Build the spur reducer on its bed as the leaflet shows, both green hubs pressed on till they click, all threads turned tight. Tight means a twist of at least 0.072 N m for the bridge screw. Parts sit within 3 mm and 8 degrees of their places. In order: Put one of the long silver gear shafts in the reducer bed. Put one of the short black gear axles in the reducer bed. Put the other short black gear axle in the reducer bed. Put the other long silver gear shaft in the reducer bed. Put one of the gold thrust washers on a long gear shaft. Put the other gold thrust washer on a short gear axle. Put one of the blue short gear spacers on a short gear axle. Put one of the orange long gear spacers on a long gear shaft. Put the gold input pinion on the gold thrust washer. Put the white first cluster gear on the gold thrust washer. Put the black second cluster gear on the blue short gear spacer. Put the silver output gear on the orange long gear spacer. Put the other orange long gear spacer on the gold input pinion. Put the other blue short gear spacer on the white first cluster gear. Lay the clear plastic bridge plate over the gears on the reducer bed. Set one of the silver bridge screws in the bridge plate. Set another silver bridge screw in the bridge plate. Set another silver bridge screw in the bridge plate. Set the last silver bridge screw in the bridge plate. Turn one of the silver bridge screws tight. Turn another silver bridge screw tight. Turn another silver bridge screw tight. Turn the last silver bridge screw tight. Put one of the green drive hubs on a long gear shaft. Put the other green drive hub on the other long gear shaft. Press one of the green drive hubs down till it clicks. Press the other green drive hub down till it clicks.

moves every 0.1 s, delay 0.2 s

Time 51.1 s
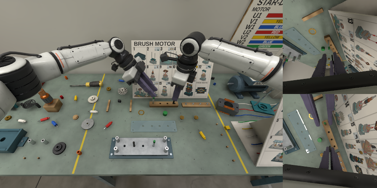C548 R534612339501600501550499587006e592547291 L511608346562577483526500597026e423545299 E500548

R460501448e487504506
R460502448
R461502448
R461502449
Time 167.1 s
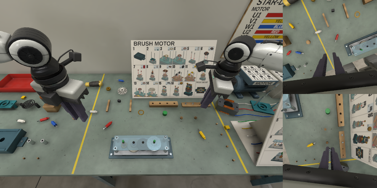C548 R564610329501600501526499597008e615537273 L440597306500600500597500475022e377512270 E500548

R455499458e486498515
R456499459e482498518
R456499459
R456500459
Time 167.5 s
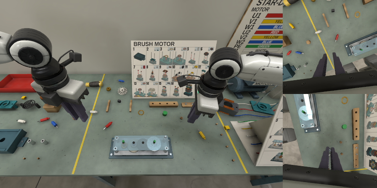C548 R545610311501600501526499597008e611537278 L440598306500600500597500475022e377513270 E500548

R459502461
R469506471
R481510483
R491508492
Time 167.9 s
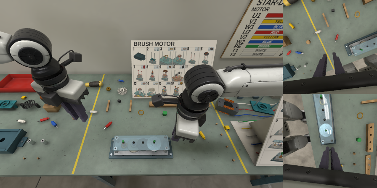C548 R524610291501600501526499597008e598537288 L440598306500600500597500475022e377513270 E500548

hold
R500501500
hold
hold
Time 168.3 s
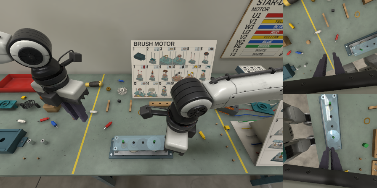C548 R518613286500600500526500597008e593540291 L440598306500600500597500475022e377513270 E500548

R501503500
R501506500
R501507500
R501507500
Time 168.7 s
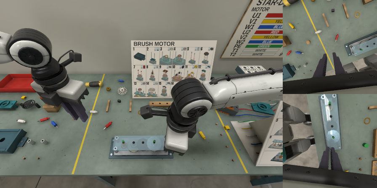C548 R519613286500600500526500597008e593540291 L440598306500600500597500475022e377513270 E500548

R500507500
R500506500
R500504501
hold
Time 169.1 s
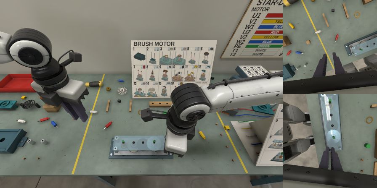C548 R519616286500600500526500597008e594542290 L440598306500600500597500475022e377513270 E500548

hold
R500504501500500500510
hold
hold
hold
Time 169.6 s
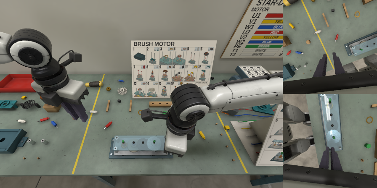C548 R519617286500600500526500597007e594542291 L440598306500600500597500475022e377513270 E500548

hold
hold
R500494500 L491500500
R502486503 L475500500
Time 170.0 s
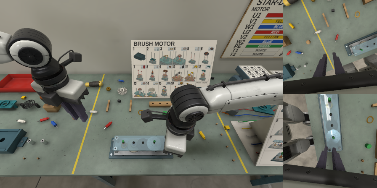C548 R519618286500600500526500597017e594543290 L440598306500600500597500475022e377513269 E500548

R508484514500500500505 L463501499
R517490530 L459501498
R525498543 L470500499
R529503549e517496488 L487500500
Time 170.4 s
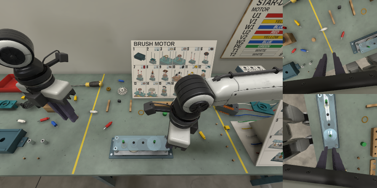C548 R522613291500600500526500597018e596540290 L429598306500600500597499475022e371516263 E500548

R530506551e512497491
R530507552 L500500500
R530507551
R530507552
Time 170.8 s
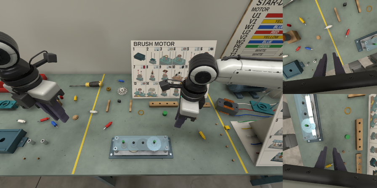C548 R534614312500600499526501597022e603539284 L423598305500600500597500475022e366519257 E500548

R530507552
R529508551
R524511543e490503507
R517515529e491504506
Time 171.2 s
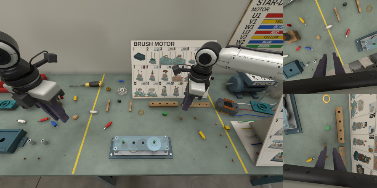C548 R547617335500600499526501597022e603540284 L423598305500600500597500475022e367519257 E500548

R509513516
hold
R499501502
hold
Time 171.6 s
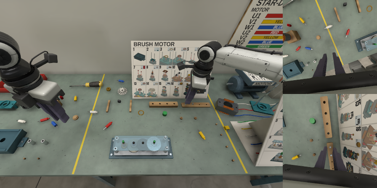C548 R554622346500600499526501597022e599543287 L423598305500600500597500475022e367519257 E500548

R500500500
R500503500
R500509500
R499512500
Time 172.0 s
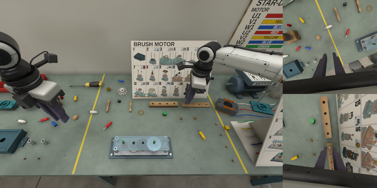C548 R554623346500600500526500597022e599543287 L423598305500600500597500475022e367519257 E500548

R499512500
R499511500
R500509500
R501505500
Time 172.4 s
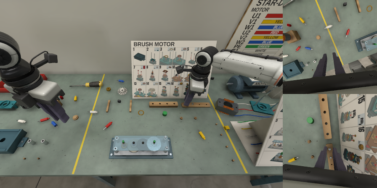C548 R554628346500600500526500597022e598545287 L423598305500600500597500475022e367519257 E500548

hold
hold
R500500500500500500478
hold
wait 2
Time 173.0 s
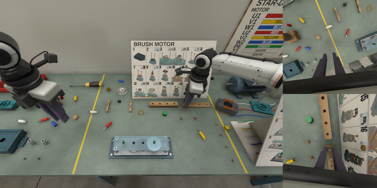C548 R554630346500600500526500597022e598546287 L423598305500600500597500475022e367519257 E500548

hold
hold
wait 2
R499486500
R496471498
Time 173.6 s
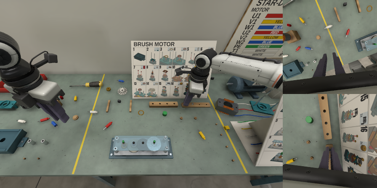C548 R554630346500600500526500597007e598546287 L423598305500600500597500475022e367519257 E500548

R487465492
R476467485e498483503
R463475478e494485505
R453484472
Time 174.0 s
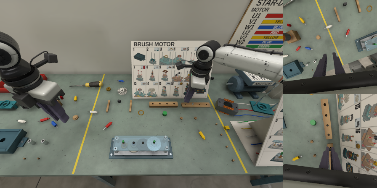C548 R551620345500600500526500597007e599542287 L423598305500600500597500475022e367519257 E500548

R448491468
R445495467
R445499467
R445499467e466499515
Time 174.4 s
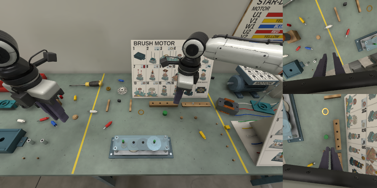C548 R535611335500600501526499597007e594537291 L423597305500600500597500475022e367519257 E500548

R444498466e464496514
R444499466
R445499467
R445498467
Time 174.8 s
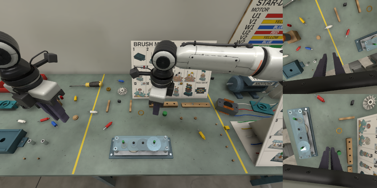C548 R507610318501600500526499597007e579537297 L423598305500600500597500475022e367519257 E500548

R445499467
R448501469
R460507476e462501499
R475511484e475503498 Le500498499
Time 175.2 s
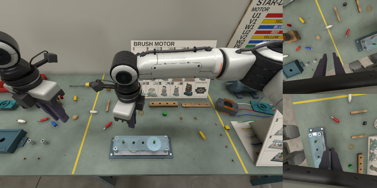C548 R483610304501600500526500597007e558538301 L423598305500600500597500475022e367519257 E500548

R488507493
hold
R500501500
hold
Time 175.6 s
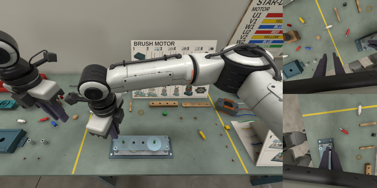C548 R471612296500600500526500597007e545539300 L423598305500600500597500475022e367518257 E500548

hold
R501503501
R501506501
R501507500
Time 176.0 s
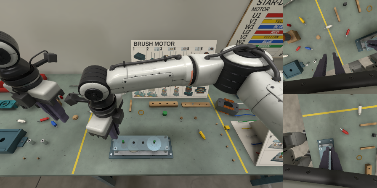C548 R470613296500600500526500597007e545539300 L423598305500600500597500475022e367518257 E500548

R500507500
R500507500
R500506500
R500504501
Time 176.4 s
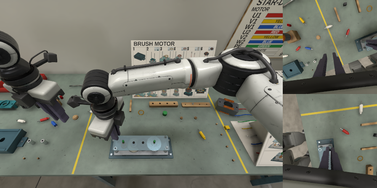C548 R471616296500600500526500597007e545541300 L423598305500600500597500475022e367518257 E500548

hold
hold
R500503501501500500510
hold
hold
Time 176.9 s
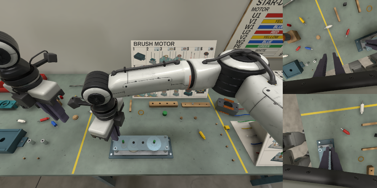C548 R471617296500600500526500597007e545542300 L423598305500600500597500475022e367518257 E500548

hold
hold
R500500500500500500500
R502494502
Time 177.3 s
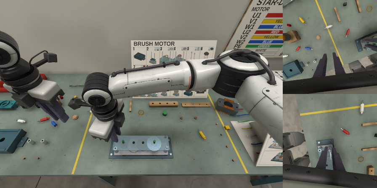C548 R471617296500600500526500597017e545542300 L423598305500600500597500475022e367518257 E500548

R505485505
R515484516500500500505
R530491531
R541497542
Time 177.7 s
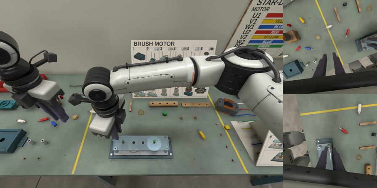C548 R472614297500600500526500597017e547540300 L423598305500600500597500475022e367518257 E500548

R546502545
R548505544e537497497
R551505541e536497495
R553504538
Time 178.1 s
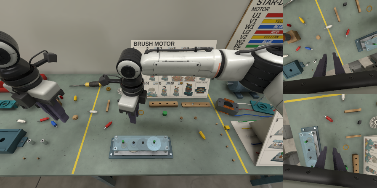C548 R490613316500600500526500597022e562539301 L423598305500600500597500475022e367518257 E500548

R555505534
R557505531
R559504527
R561505524e532500486
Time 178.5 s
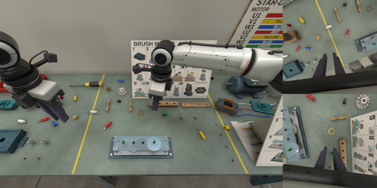C548 R511615330500600500526500597022e578540297 L423598305500600500597500475022e367518257 E500548

R562505520e531499484
R563505516e530499483 Le500501500
R563506514e529500481
R554508511e522503484
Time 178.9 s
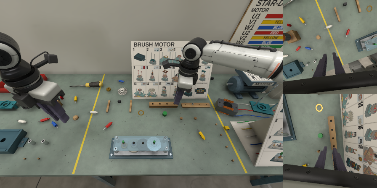C548 R541618342500600500526500597022e593541291 L423599305500600500597500475022e367519257 E500548

R539513507e514504489
R522513504
hold
R501500500
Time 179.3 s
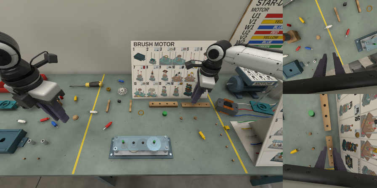C548 R562622346499600500526500597022e603541284 L423598305500600500597500475022e367518257 E500548

hold
hold
R500506500
R500512500
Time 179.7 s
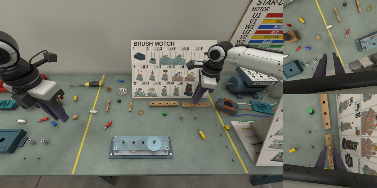C548 R563622346500600500526500597022e604542284 L423598305500600500597500475022e367518257 E500548

R500513500
R500511500
R499509500
R499508500
